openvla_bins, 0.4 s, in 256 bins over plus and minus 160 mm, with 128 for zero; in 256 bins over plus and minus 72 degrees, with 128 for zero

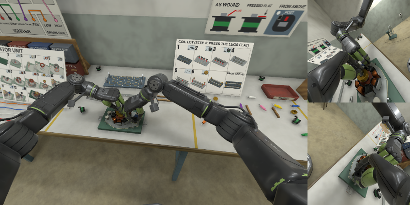R -89 77 639, -1 70 72, -100 3 -4, 15, tips 17 29 124, 24 57 125, 5 62 125, -10 43 56, -22 42 51. L -155 37 649, 42 67 61, -90 22 38, 0, tips 15 -48 123, 24 -51 126, 6 -48 124, -10 -42 58, -21 -41 53. Base. Head -6 46. Camera 1375, 0 -70 -72

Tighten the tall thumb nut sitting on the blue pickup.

127 128 128 128 128 128 1 126 126 130 128 127 128 128 128 129 128 128 128 128 128 128 128 128 128 128 128 128 0 128 128 128 128 128 128 128 128 128 128 128 128 128 128 128 128 128 128 128 128
